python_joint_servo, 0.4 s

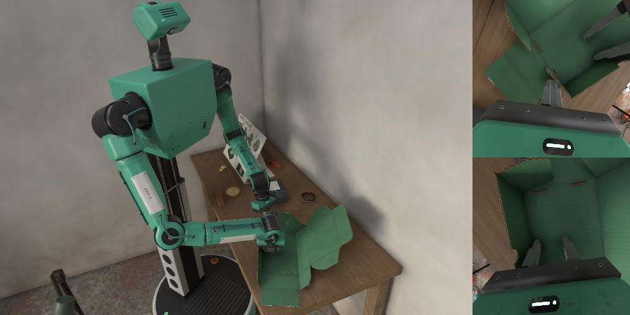R joints 22 5 -58 70 42 -71 -73, 423 69 17, -17 31 -93, 88 48 0, 44. L joints -13 26 -34 109 8 -69 24, 348 179 53, 25 -7 -97, -28 -96 0, 0. Torso joints 875. Base. Camera 910 -731 1016, -54 68 -50, 81 57 -9
right.servo_j([0.380, 0.095, -1.019, 1.215, 0.735, -1.234, -1.274])
right.gripper.move(0.044)
left.servo_j([-0.220, 0.461, -0.595, 1.902, 0.136, -1.212, 0.419])
left.gripper.move(0.000)
torso.move(0.875)
base.move(0.000, 0.000, 0.000)

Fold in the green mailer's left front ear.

right.servo_j([0.378, 0.090, -1.022, 1.197, 0.729, -1.218, -1.280])
left.servo_j([-0.154, 0.350, -0.647, 1.850, 0.073, -1.270, 0.434])
